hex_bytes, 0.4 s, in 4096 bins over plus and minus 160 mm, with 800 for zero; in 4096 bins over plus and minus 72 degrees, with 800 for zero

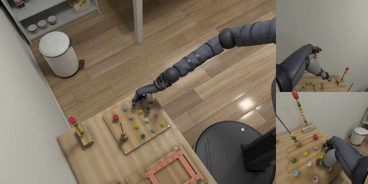R -20 1115 461, -21 73 -65, -95 0 31, 26, tips 15 18 125, 15 75 125, 6 43 74, -10 40 66, -21 39 60. L 117 744 39, -75 38 55, 67 42 61, 96, tips 15 12 123, 21 -106 124, 4 -106 125, -13 -107 122, -28 -104 102. Base. Camera 1154, -3 90 44, 100 3 0

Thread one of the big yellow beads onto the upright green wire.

77880688D800800800D497FF84E7F38047B4801800800800800800800800800800800800800800800800000800800800800800800800800800800800800800800800800800800
